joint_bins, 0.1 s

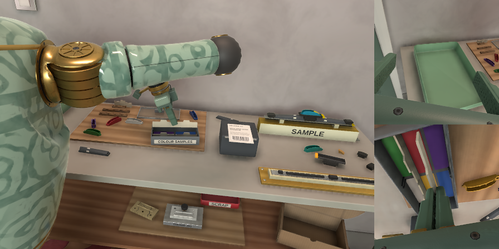R joints 115 72 -122 119 -144 106 -74, 418 -432 71, -1 -37 -93, 100 -2 0, 2. L joints 13 48 54 143 -119 108 -35, 387 337 334, 77 -48 -41, -55 -83 -6, 110. Torso joints 250. Base. Camera -412 -395 522, 87 -9 -49, -8 -100 4

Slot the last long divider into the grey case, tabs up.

127 128 128 127 128 127 129 0 128 128 128 128 128 128 128 255 128 128 128 128
